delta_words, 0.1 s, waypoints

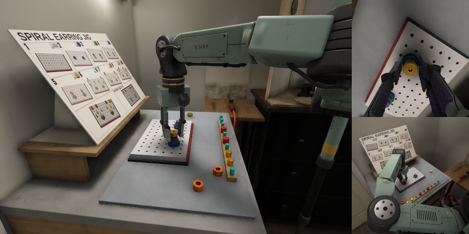R -9 271 535, 0 100 0, -93 0 -38, 34. Base. Camera 345, 0 38 92, 100 1 0

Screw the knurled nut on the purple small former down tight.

R right 0 tipaway 0 close 34 B500500500
